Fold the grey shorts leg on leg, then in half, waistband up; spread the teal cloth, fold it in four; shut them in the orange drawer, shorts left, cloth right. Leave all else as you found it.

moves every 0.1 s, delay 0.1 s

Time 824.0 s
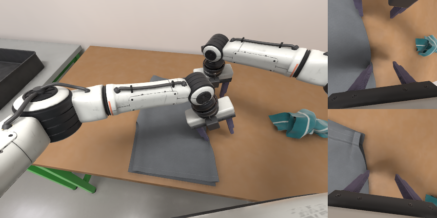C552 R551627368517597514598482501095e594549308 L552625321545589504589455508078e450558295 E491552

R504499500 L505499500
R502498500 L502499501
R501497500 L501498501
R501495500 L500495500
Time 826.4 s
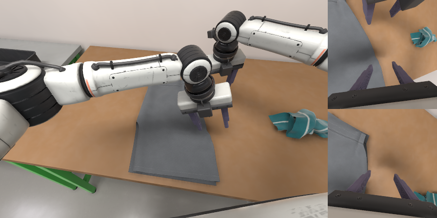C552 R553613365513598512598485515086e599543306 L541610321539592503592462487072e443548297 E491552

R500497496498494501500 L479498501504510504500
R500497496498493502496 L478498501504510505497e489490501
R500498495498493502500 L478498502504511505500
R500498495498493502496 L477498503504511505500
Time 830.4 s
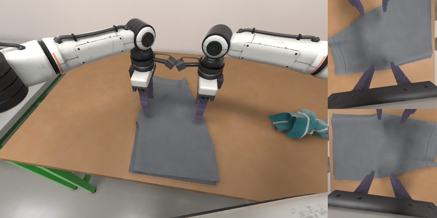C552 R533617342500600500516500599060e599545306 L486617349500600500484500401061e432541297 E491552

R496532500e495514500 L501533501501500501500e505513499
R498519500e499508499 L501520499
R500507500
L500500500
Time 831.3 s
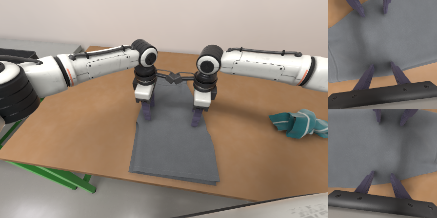C552 R532628342500600500516500599060e597550306 L487628349499600500484500401061e434546297 E491552

R500503500 L500505500500500500497
R500502499 L500504500500500500496
R500502499 L500503500500500500509
R500502500 L500504500
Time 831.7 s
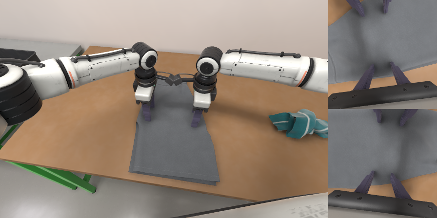C552 R531629341500600500516500599060e597550306 L487630349500600500484500401057e435547297 E491552

L500504500
R500501500 L500504500
R500502500 L500504500
R500502500 L500505500
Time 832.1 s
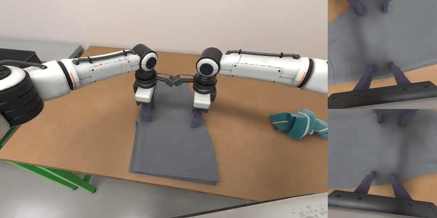C552 R532630341500600500516500599060e597551306 L487632349500600500484500401059e435548297 E491552

R500502501
hold
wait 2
R500501500500500500492 L500504499500500500493
R500502500
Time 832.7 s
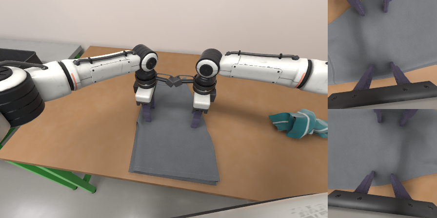C552 R532631342500600500516500599060e597551307 L487632349499600500484500401059e435549297 E491552

hold
R500502501 L500505500
R500503501
L500504500
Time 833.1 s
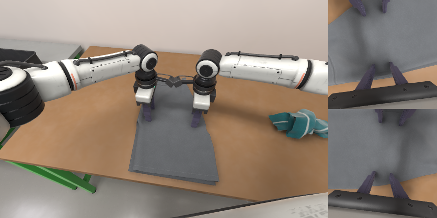C552 R532631342500600500516500599052e597551307 L487632349499600500484500401053e435549297 E491552

R500502500500500500496 L500504500500500500494
R500503500
hold
hold
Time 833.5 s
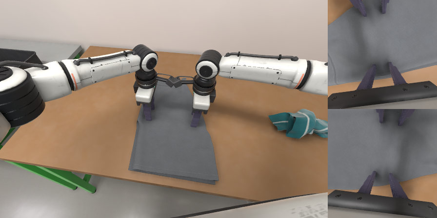C552 R531631342500600500516500599049e597551307 L487632349499600501484500401047e435549297 E491552

R500503500499500500493 L500505499500499500494
hold
R500503500500500500500
hold
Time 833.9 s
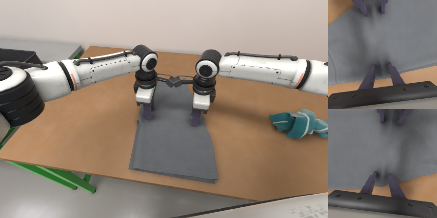C552 R531631342500600500516500599042e597551307 L487632349499600501485501401042e435549297 E491552

R501504500500500500495 L500504500499500500494
hold
R501503500 L499505500
hold
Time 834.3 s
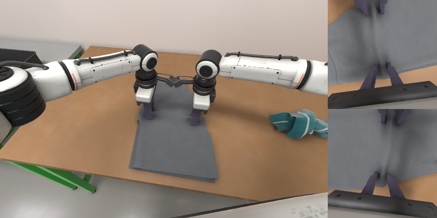C552 R531631342500600500516500599038e597552307 L487632349500600500485500401037e436549297 E491552

R501503500500500500493 L499505499500500500494
R501504500
L500504500
hold
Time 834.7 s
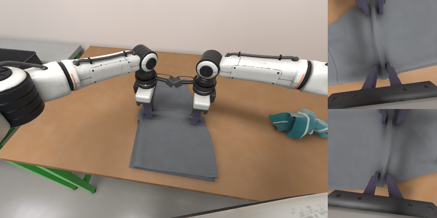C552 R531631342500600501516499599031e597552306 L487632349500600501485501401031e435549297 E491552

R501503500499500499495 L500505499500500500494
hold
hold
R501504500500500500500
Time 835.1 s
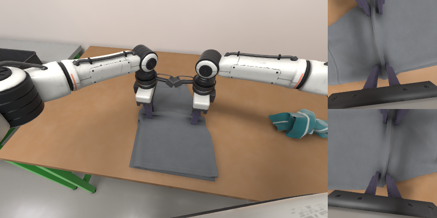C552 R531631342500600500516500599027e597552307 L487632349500600501484501401027e435549297 E491552

R501504500500500500493 L499504500499500500493
hold
L499505499
hold
R501503500500500500493 L499505499500500500493
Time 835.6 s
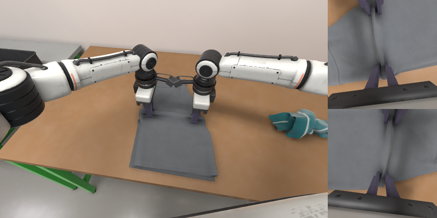C552 R531631342500600500516500599021e597552307 L487632349500600501484501401021e435549297 E491552

hold
hold
R501504499
R501504499499500500493 L499504500499500501494
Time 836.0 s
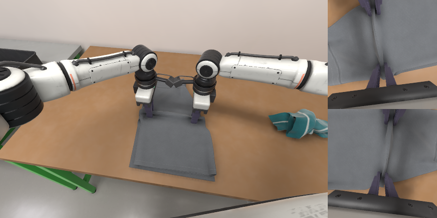C552 R531631342500600501516499599016e597551306 L487632349500600501484501401016e434549297 E491552

hold
L499505499
hold
L499505499500500500493
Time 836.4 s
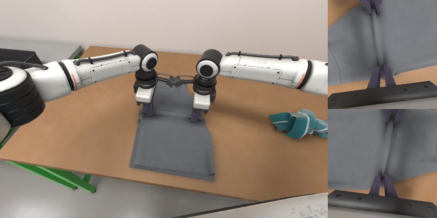C552 R531631342499600500516500599014e597552306 L487632349500600501484501401013e435549297 E491552

R501504500500500499490
L499504499499500500500
R501505499499500499494
R501504499499500500494 L500505499499500500494
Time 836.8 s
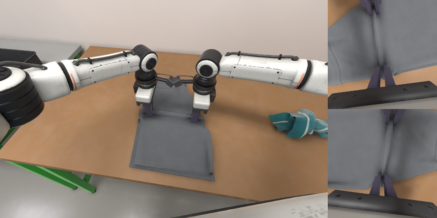C552 R531631342500600500516500599012e597551307 L487632349500600501484501401012e435549297 E491552

R501504499500500500494
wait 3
L499504499
hold
hold
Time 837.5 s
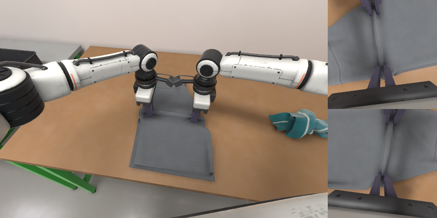C552 R531631342499600500516500599012e597551306 L487632349500600501484501401012e435549297 E491552

R501497499 L499497499
R501490499 L499489499
R501485500 L500483499
R501482500500500499495 L500481500
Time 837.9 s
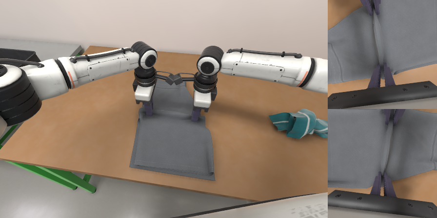C552 R531628341500600500516500599009e598550306 L487629349500600500484500401012e434548297 E491552

R500481500500500499495 L500480500
R500480500499500500495 L500479500
R500478500499500500500 L500478500
R501477500 L500477499
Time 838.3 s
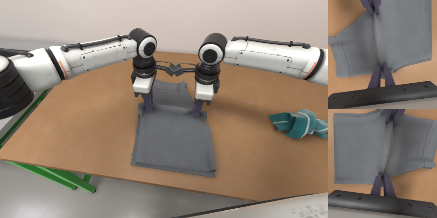C552 R531619341500600499516501599009e598547306 L487620349500600500484500401011e433544297 E491552

R500475500 L500475499499500500500
R500474500 L500473500e501484501
R500472500501500499500e500491501 L499472500e499482500
R500471500e500486501 L500470500501501500500
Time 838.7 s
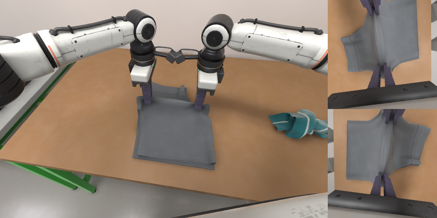C552 R531609342500600500516500599009e598543307 L487609349500600500485500401011e432538297 E491552

R499468500504500499500e502482500 L500468500504501500500
R499464501507500499500 L500464501507500499500
R500462501508500498500 L500462500508500499500
R500461501508500498500 L499461500509500499500
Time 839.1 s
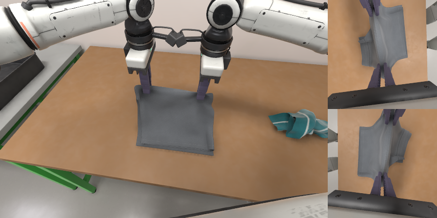C552 R531594342502600508516492598009e599536307 L487594349501600507484508402011e429530297 E491552

R500465499508500498500 L500464500509500498500
R500469499509500499500 L500469499508500498500
R500476499509500499500 L500476499508500499500
R501483499509500498500e503488497 L501484499509500499500
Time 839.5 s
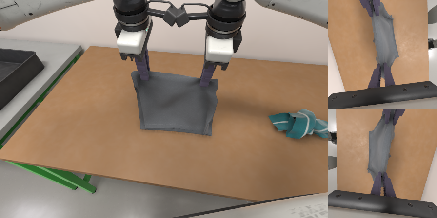C552 R531579342504598521516479596009e599530306 L487579349503598521484521403011e423523294 E491552

R503489498511500498500 L503489499511500498500e487491494
R505492497512500498500 L505492497512500498500
R508494495512500498500 L508493495512500498500
R510494494512500497500 L509495494512500498500
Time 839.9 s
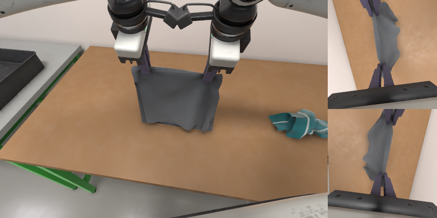C552 R533575341506593537515463592008e602526305 L489575348506593537485537408008e417519292 E491552

R510495494512500498500 L510495494511500498500
R510495493511500498500 L510495493511500498500
R512496493510501498500 L511496493510500498500
R512497493509501498500 L511497492509500499500
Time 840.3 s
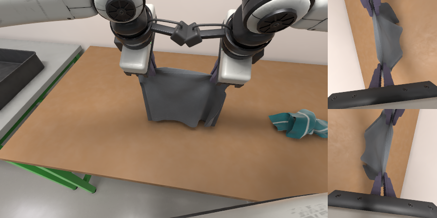C552 R537572338509585553514447584008e606525302 L493573345508585552487553416008e415518290 E491552

R511498492508500498500 L511497492509500499500
R510498492508500498500 L510498493508500499500
R507498495505500499500 L506499495505500499500
L502499498
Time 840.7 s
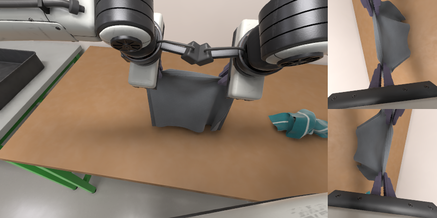C552 R542572335511577562513437576008e609526299 L497572342510578562488563423007e416517291 E491552

hold
hold
hold
R500500500
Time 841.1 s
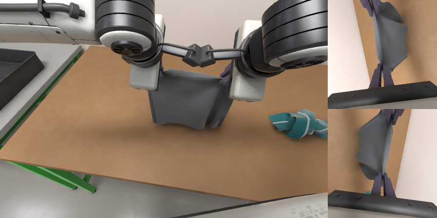C552 R542571334511577562513437576008e610526299 L498572342510577563488563424007e416517291 E491552

hold
R500500500501500500500
hold
hold
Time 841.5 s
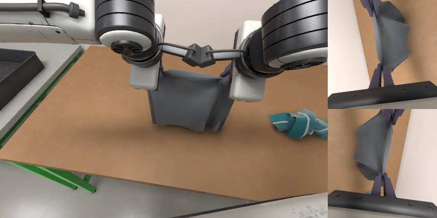C552 R542572335511577563512436576008e610526299 L498572342510577563488563424007e416517291 E491552

hold
hold
hold
hold
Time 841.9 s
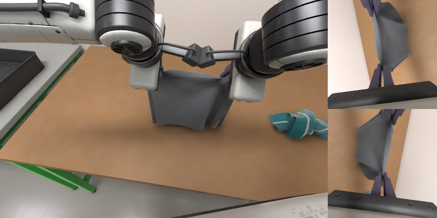C552 R542572335511577563513436576008e610526299 L498572342510577563488563424007e416517291 E491552

hold
hold
hold
hold
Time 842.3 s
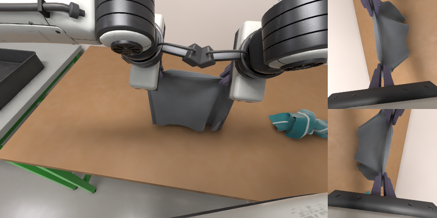C552 R542572335511577563513436576008e610526299 L498572342510577563488563424007e416517291 E491552

hold
hold
hold
hold
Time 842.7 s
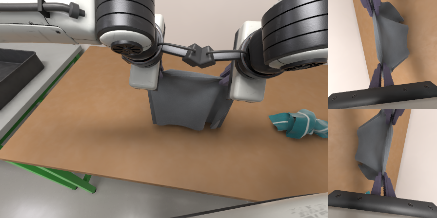C552 R542572335511577563513436576008e610526299 L498572342510577563488563424007e416517291 E491552

hold
hold
hold
hold
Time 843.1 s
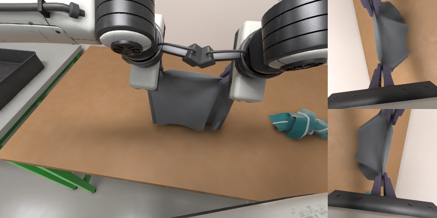C552 R542572335511577563513436576008e610526299 L498572342510577563488563424007e416517291 E491552

hold
hold
hold
hold
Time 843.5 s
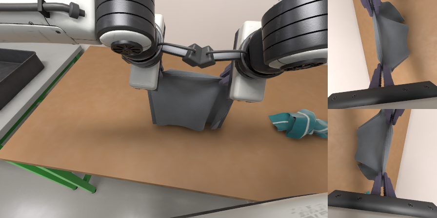C552 R542572335511577563513436576008e610526299 L498572342510577563488563424007e416517291 E491552

hold
hold
hold
hold
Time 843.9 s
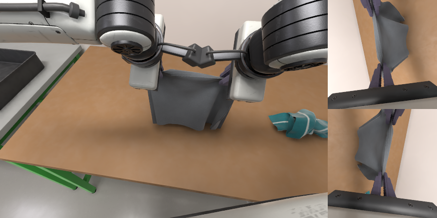C552 R542572335511577563513436576008e610526299 L498572342510577563488563424007e416517291 E491552

hold
hold
hold
hold
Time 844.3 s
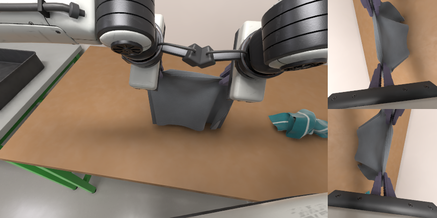C552 R542572335511577563513436576008e610526299 L498572342510577563488563424007e416517291 E491552

hold
hold
hold
hold
hold
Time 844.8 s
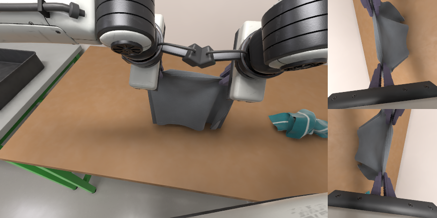C552 R542572335511577563513436576008e610526299 L498572342510577563488563424007e416517291 E491552

hold
R500500501 L500500501
R499500502 L499500502 B499500499
R499500502 L499500502 B498500498
R499499503 L498499503 B497500498
R498499504 L498499504 B495500497
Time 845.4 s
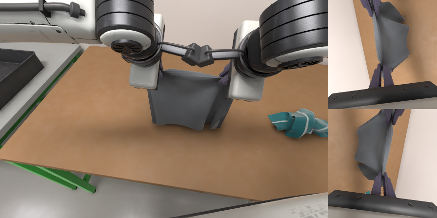C552 R542572335511577563513436576008e610526299 L497572342510577563488563424007e416517291 E491552

R497499505 L497500505 B494500496
R497499506501499500500 L496500505 B494500496
R496500508 L495499506501499500500 B493500495
R496500510500499500500 L495499508 B492500494
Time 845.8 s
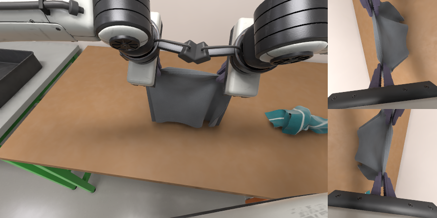C552 R541572338510577563512436576008e608526300 L496572345510577563488563424007e415518291 E491552

R495499510 L495499508500499500500 B491500494
R494499510500499500500 L494499509500498500500 B490500494
R493500511 L493500510 B489500493
R493499512501498500500 L492500511 B489500492
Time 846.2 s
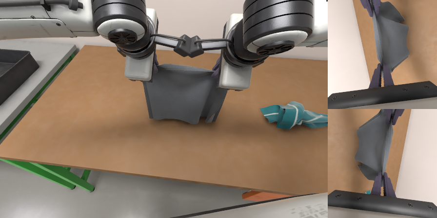C552 R538572343510577563511437577008e607526302 L494572349509577563490563423007e414518291 E491552

R493499514 L492499511500499500500 B488500491
R492500514501498500500 L491499511500498500500 B487500490
R491500514e493497504 L490499512501498500500e497498498 B486500490
R490499515500498500500 L489500513501498501500 B486500490
